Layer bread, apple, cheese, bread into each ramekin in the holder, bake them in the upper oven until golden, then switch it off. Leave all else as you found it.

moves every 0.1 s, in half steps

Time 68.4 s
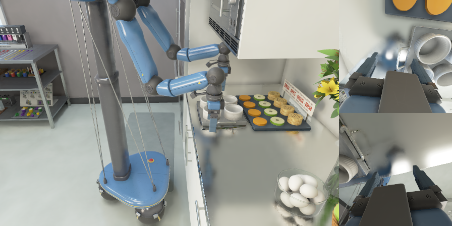C530 R546648478500600500493500400094e483615519 L576647584500600500494500400094e508605622

R502502504 L504504503
L504504503 E510490
R503502501 E534467
E561440
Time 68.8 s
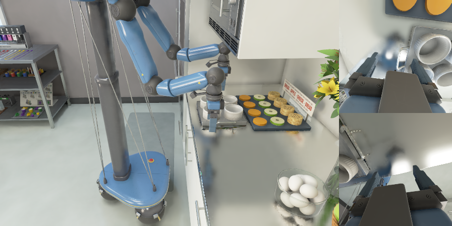C530 R546648478500600500493500400094e483615520 L577648584500600500494500400094e508605622

E577425
E571430
E547454
hold
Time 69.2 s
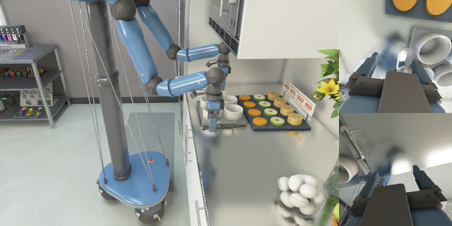C530 R546648478500600500493500400094e483615519 L577647584500600500494500400094e508605622

L502504502
hold
hold
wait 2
L511502507498500496500
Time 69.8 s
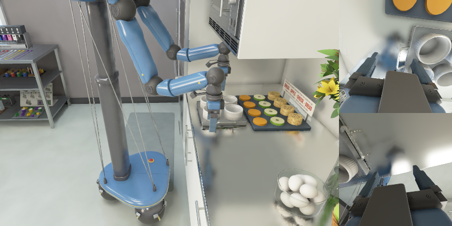C530 R546648478500600500493500400094e483615519 L576648584500600500494500400094e508605622

L521498515495502488495
L538492524492504476500
L552488533492506466484
L559484542489506459500
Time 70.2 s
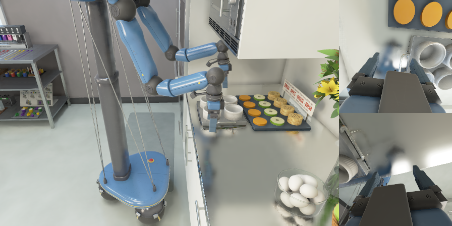C530 R546648478500600500493500400094e483615519 L584645589517598495490497401080e505608626

L561480546491506455500
L559478546493506456500
L553478541495504462500
L538484530496504472500
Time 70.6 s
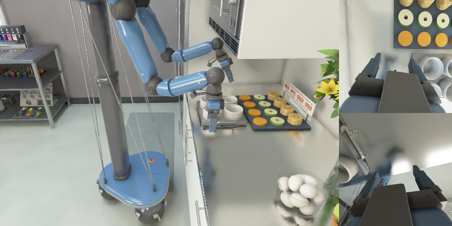C530 R546648478501600500493500400094e483615519 L595640598546588488485495401078e498613632

L523492518499502482500
L513500509
L506504504500500498500
hold
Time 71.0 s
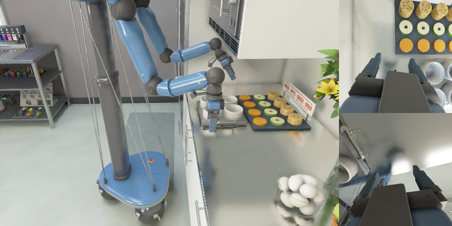C530 R546648478500600500493500400094e483615519 L598638600553584487483495402078e496614634

hold
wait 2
L504506504
L506508504
hold
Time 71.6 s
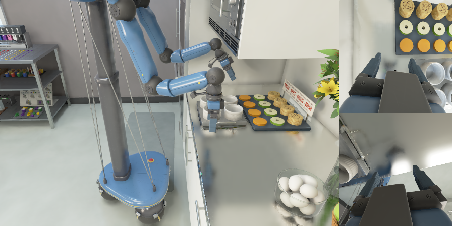C530 R546648478500600500493500400094e483615519 L599639600553584487483495402078e496614634

hold
hold
B499499497
B497495487
B493490473
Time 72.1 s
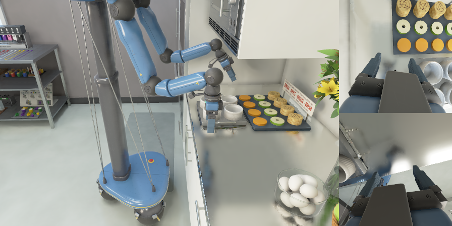C530 R543648474500600500491500400094e481615518 L598639596553584485481495402078e496614632

B489485459
B486481448
B484478438
B481476432
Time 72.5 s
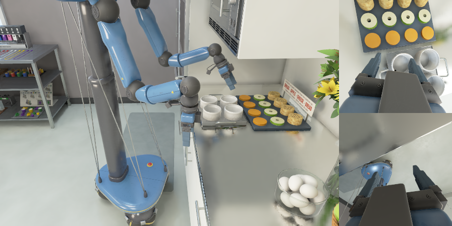C530 R514648449500600500474500403094e463615505 L589639559550584477464495407078e495614615

B480475428
B480475427
B481476429
B482479432
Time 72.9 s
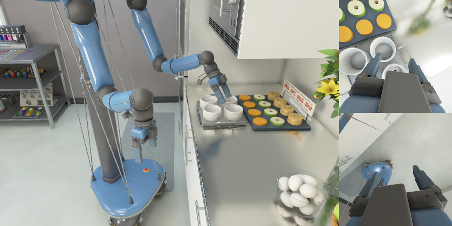C530 R477648428501600500456500410094e434615490 L571639522545584468448495415078e489614591

B483483438
B486487448
B490491462
L486492507 B493496478
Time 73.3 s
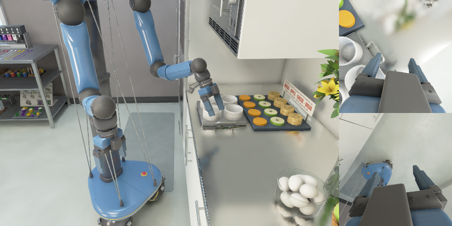C530 R447649416500600500443500418094e410615486 L555641494538584462435495424078e480614577

B497497490
B502499490
B507503479
B511508463
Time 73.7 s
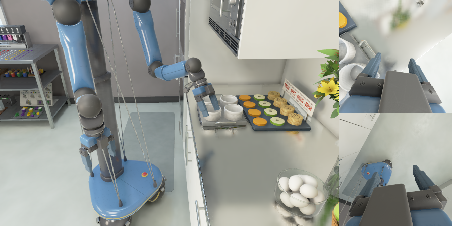C530 R435648415501600500438500422094e405616487 L548639487537584459430496428078e479615575

B515512450
B518515441
B519517434
B519518430
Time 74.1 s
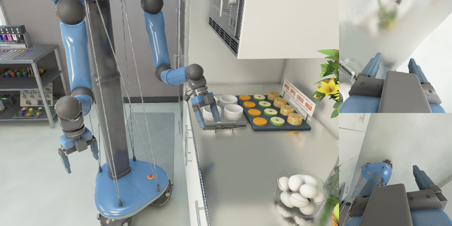C530 R417648414500600500424500435094e400616490 L541640463528584453418495443078e488615564

B518518431
B517516436
B514514445
B511512456
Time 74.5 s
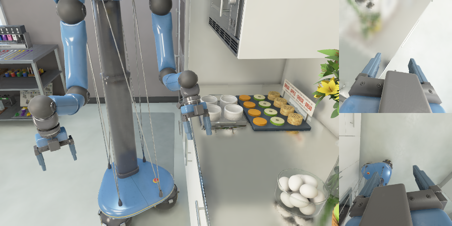C530 R397648416500600500413500450094e394616495 L528640441519584449409495459078e495615549

B508508470
B504504485
hold
hold
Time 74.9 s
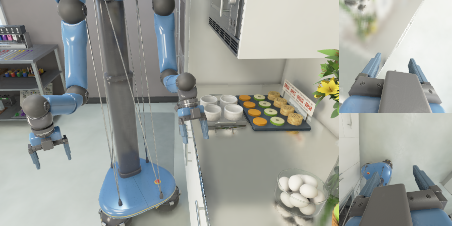C530 R393648417500600500411500453094e393616496 L525639437517584448407495463078e497615545

hold
hold
hold
R501500503 L501502503
